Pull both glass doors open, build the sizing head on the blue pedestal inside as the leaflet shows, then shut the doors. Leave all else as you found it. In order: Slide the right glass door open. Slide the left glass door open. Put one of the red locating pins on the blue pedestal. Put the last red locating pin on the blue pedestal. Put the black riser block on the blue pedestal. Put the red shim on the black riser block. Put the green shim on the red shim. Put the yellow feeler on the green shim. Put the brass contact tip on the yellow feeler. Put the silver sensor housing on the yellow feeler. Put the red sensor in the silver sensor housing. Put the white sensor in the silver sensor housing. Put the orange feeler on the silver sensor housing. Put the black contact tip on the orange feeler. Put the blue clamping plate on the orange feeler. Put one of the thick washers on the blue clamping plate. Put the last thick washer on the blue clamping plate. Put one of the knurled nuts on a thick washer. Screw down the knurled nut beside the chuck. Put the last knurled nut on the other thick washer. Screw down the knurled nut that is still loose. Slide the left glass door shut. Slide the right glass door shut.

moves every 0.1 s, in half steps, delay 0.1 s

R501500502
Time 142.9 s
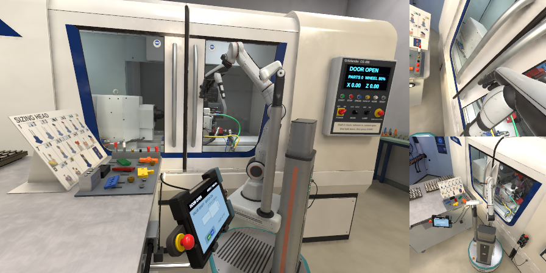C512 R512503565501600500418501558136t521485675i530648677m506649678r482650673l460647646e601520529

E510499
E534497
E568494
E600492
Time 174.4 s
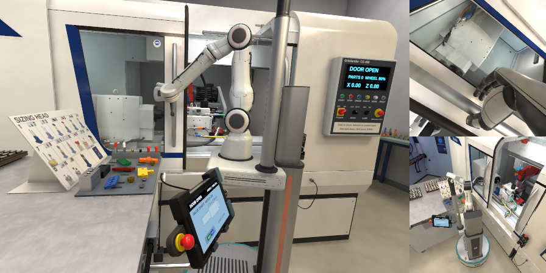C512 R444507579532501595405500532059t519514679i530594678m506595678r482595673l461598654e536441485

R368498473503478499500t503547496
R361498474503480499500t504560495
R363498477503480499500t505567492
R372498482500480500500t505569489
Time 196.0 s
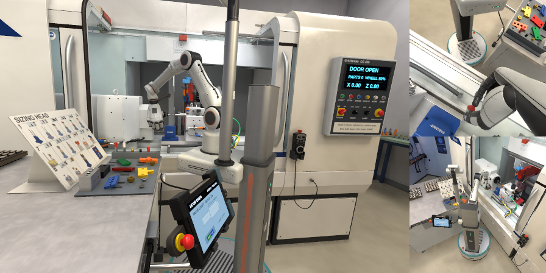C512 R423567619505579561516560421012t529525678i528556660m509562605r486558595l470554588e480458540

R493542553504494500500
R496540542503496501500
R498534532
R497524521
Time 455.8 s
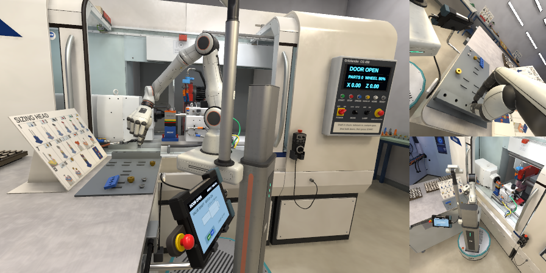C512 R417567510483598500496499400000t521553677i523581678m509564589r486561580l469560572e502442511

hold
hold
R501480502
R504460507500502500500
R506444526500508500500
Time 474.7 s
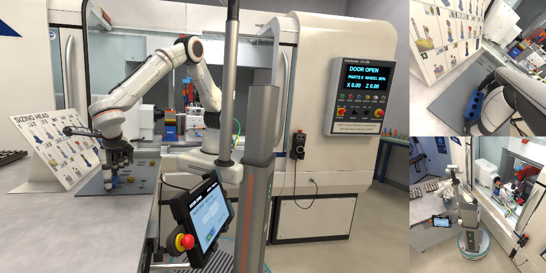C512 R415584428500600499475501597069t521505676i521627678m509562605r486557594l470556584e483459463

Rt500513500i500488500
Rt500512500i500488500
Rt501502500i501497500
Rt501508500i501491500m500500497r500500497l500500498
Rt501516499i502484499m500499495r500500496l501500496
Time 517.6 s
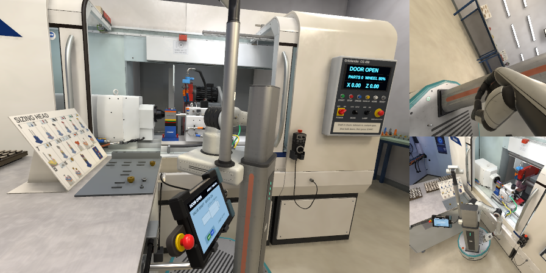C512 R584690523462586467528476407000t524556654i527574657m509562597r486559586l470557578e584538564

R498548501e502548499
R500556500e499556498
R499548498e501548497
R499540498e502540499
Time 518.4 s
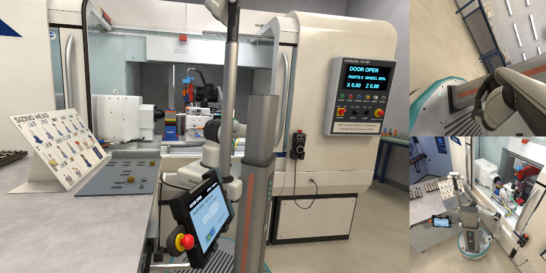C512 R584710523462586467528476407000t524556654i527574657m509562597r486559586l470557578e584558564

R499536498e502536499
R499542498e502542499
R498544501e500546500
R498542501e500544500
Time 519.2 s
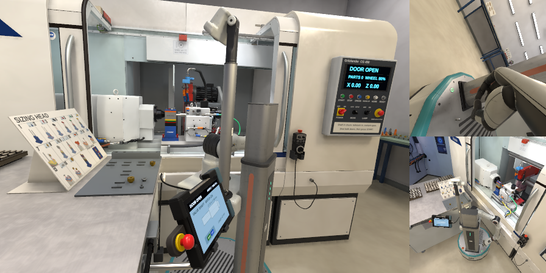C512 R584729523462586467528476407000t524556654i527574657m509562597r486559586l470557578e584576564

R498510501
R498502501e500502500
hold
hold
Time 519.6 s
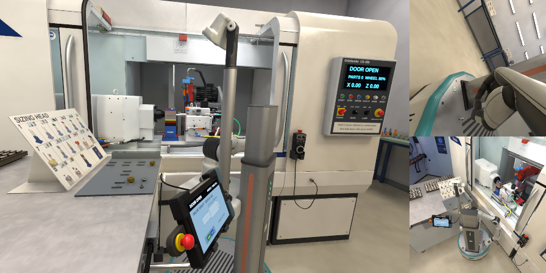C512 R584731523462586467528476407000t524556654i527574657m509562597r486559586l470557578e584579565

hold
Rt501501502i501499500
hold
Rt502501502i501499500
Rt501502502i500498500
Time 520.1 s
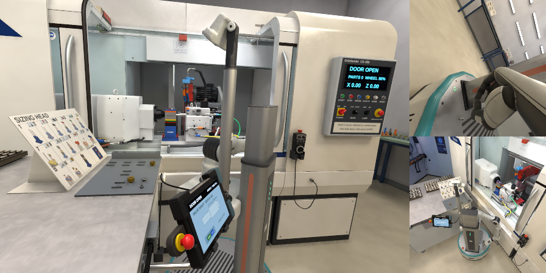C512 R584731523462586467528476407000t525556656i528575657m509562597r486559586l470557578e584579565

Rt501502502i500498500
Rt501502502i500498500
Ri500498500
Rt501501502i500498500
Rt501500502i500498500
Rt501500502i500498500
Rt501499502
Rt501499502i501498500
R497500499t502498503i501496500
R490506498503496501500
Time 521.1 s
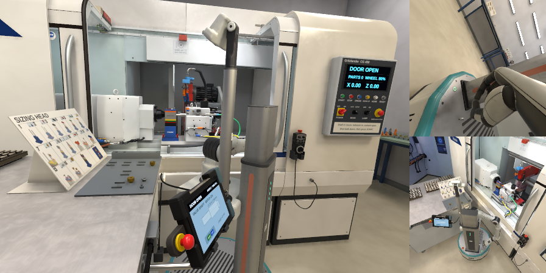C512 R584731523462586467528476407000t526556662i528575661m509562597r486559586l470557578e584579565

R479516499504492503500t502499502i501497500
R468526498504488504500t501500502i500499501
R462532499507484505500t501500502
R462530499507482505500t502499502i500500502
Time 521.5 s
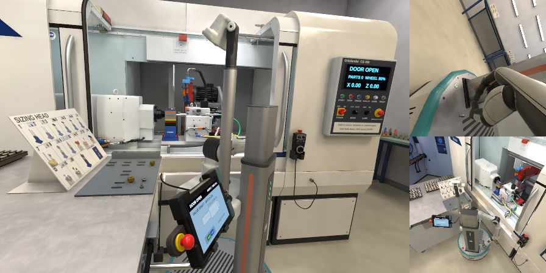C512 R581734523462586467532478408000t528554665i529573662m509562597r486559586l470557578e582581566

R468526498506484504500t501499502i500501502
R477520498506490504500t501499502
R484514499504494503500t501499502i500502502
R491506500503496501500t501499501
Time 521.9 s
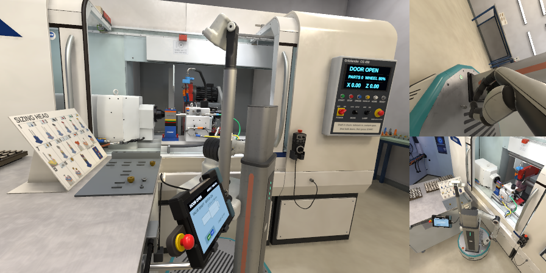C512 R573741522463586466544484412000t529552668i529574665m509562597r486559586l470557578e577585570

Rt501498501i500502502
Rt501498501i500502502
Rt501499501
Rt501499502i500502502
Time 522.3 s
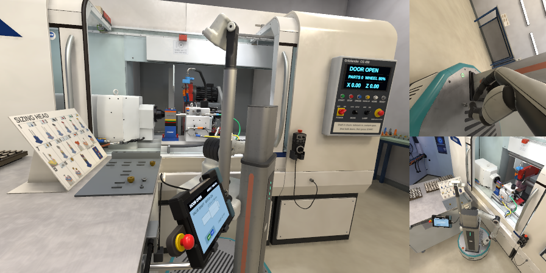C512 R572742522463586466546485413000t531550669i529576667m509562597r486559586l470557578e576585571

Rt500497503
Rt498496504i500502502
Rt498495503
Rt495496503i500496500
Rt495495503i500502502
hold
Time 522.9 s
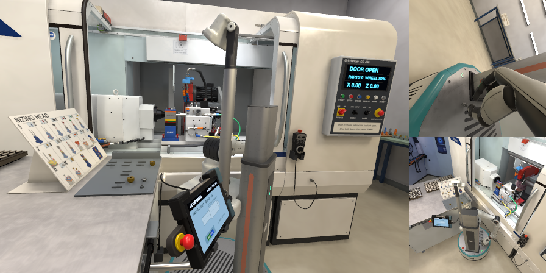C512 R572742522463586466546486412005t530545674i529579670m509562597r486559586l470557578e576585571

Ri500505503
Ri500504502
Ri500503502
Ri500503502
Ri500503502
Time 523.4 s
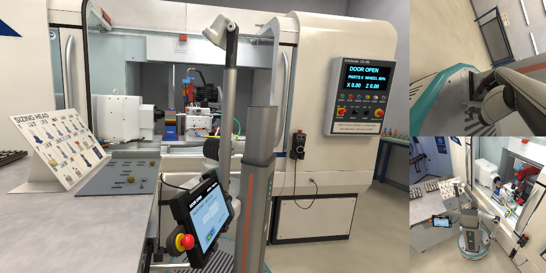C512 R572742522463586466546486412011t525541677i529583674m509562597r486559586l470557578e576585571

Ri500503502
Ri500503502
Ri500503502
Ri500503501
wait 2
R499504498500500504500
R499508498501500511500
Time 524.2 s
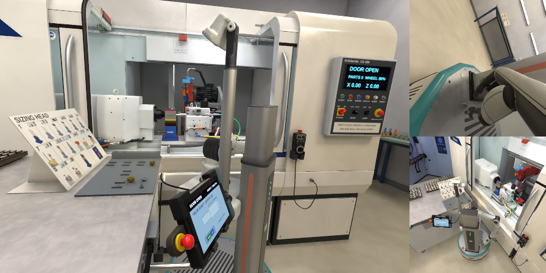C512 R572742522463586466546486412015t525541677i529591678m509562597r486559586l470557578e576585571

R499512498503498514500
R499516498502498517500
R499518498502498517500
R501520497503498514500
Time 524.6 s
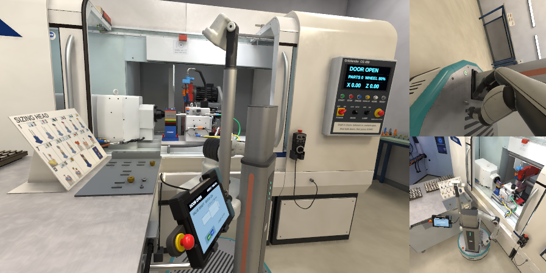C512 R572744522454582466548491413015t525541677i529591678m509562597r486559586l470557578e579588568

R499518498502498508500
R500514500500500504500
R500512500
R500510500
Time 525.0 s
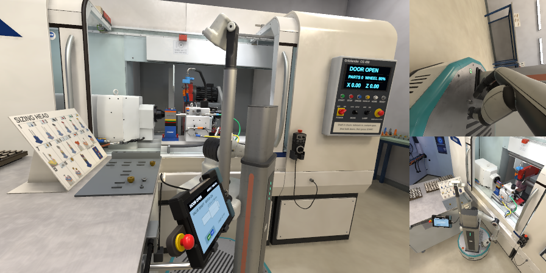C512 R571748522448578466549496413015t525541677i529591678m509562597r486559586l470557578e580593565

hold
hold
hold
hold
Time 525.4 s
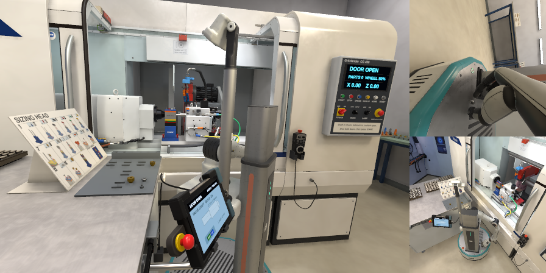C512 R572749522448579467549496413015t525541677i529591678m509562597r486559586l470557578e580594565

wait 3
Rt499506500i501497500
hold
Rt500506500i501497500
Rt501505500i500497500
Ri500497500
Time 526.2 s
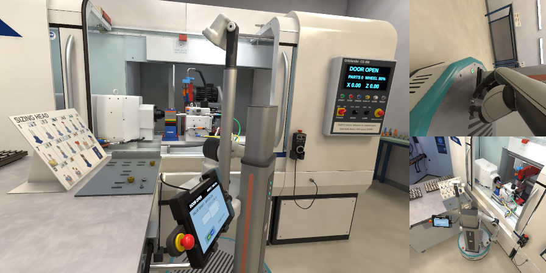C512 R572749522448579467549496413008t524546677i530588678m509562597r486559586l470557578e580594565

Ri500497500
Ri500497500
Ri500497500
hold
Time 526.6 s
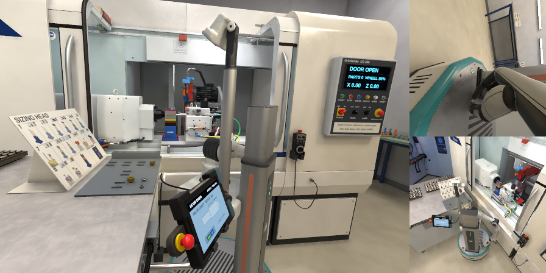C512 R572749522448579467549496413002t525550677i530584678m509562597r486559586l470557578e580594565

Ri500497500
hold
hold
Rt500510498i499494498
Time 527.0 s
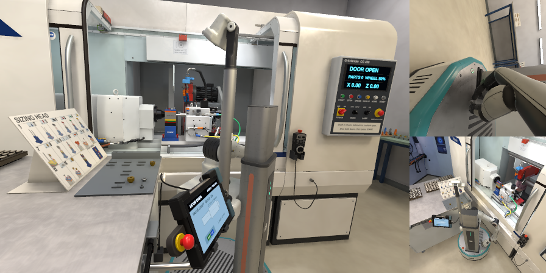C512 R572749522448579467549496413000t525550677i530581678m509562597r486559586l470557578e580594565

hold
Rt501510498i500494498
Rt502511497i500494498
Rt503511497
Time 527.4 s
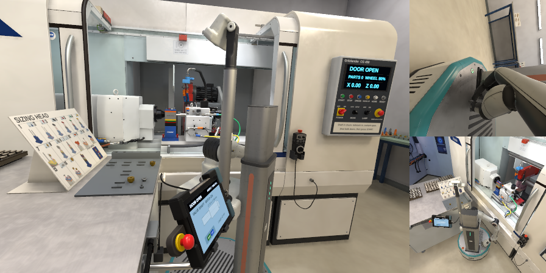C512 R572749522448579467549496413000t525557676i530578677m509562597r486559586l470557578e580594565

hold
Rt504509497i499494498
hold
Ri499494498
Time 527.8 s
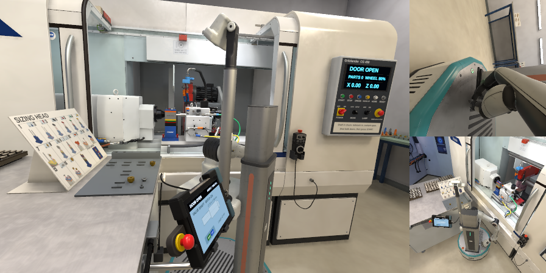C512 R572749522448579467549496413000t526559676i530579678m509562597r486559586l470557578e580594565

hold
hold
R500498500
R500494500
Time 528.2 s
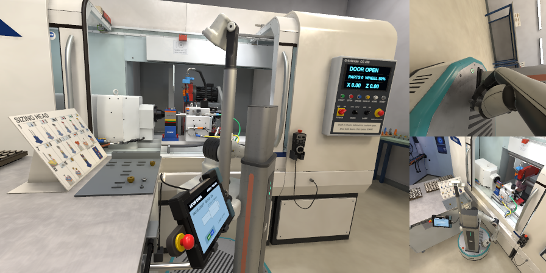C512 R572749522448579467549496413000t527559676i530579678m509562597r486559586l470557578e580594565

R499486498
R499480498
R503474501501500497500
R507470501499504494500
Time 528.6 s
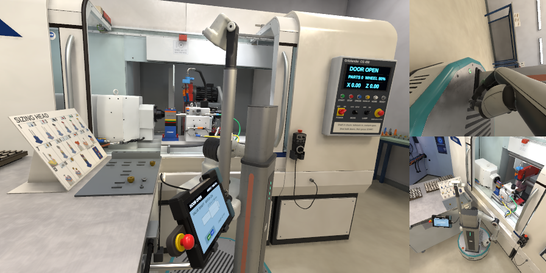C512 R572746522448579467549496413000t527559676i530579678m509562597r486559586l470557578e580591565

R514466502497508490500
R523464502494512487500
R529462504492514484500
R531464505491516482500
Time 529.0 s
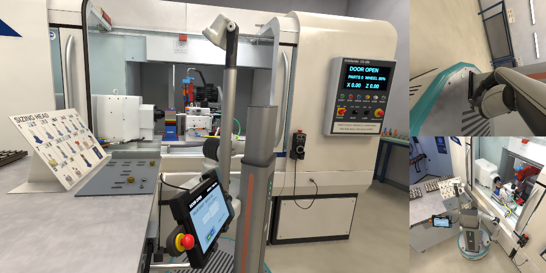C512 R576739522453582468543490410000t527559676i530579678m509562597r486559586l470557578e582584565

R529468504491514482500
R526472503492512484500
R521476503492510488500
R517482503494508492500
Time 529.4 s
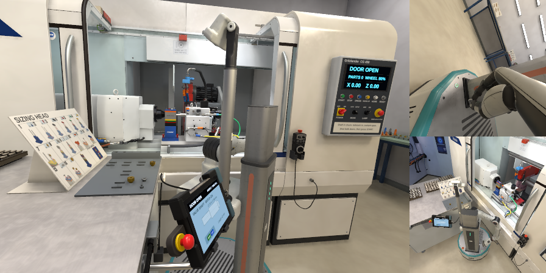C512 R583733523460586468531480407000t527559676i530579678m509562597r486559586l470557578e583579565

R508490503497504495500
hold
hold
hold
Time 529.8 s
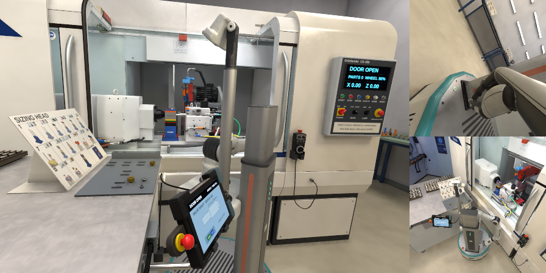C512 R584731523462586467528477407000t527559676i530579678m509562597r486559586l470557578e584578564

hold
R500496500
R500488500e500490500
R500476500e500478500
R499464498e500466500
R497454499e500456500
